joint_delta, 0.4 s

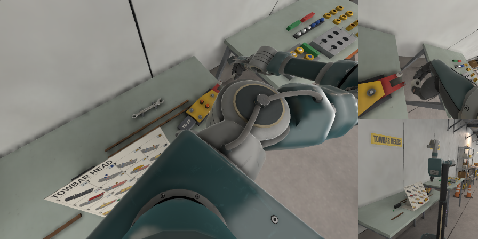R joints 89 135 -120 116 -142 39 -116, 166 -594 176, -2 0 -100, 57 -82 -1, 17, tips 15 28 124, 23 60 126, 7 60 125, -10 43 56, -22 41 51. Torso joints 881. Base. Head -49 69. Camera 86 -49 726, 24 -27 -93, -76 -65 0

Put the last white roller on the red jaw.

R638469348393413464518485t503522493i498486494m499492496r500500500l500500500 B500500500 E500500
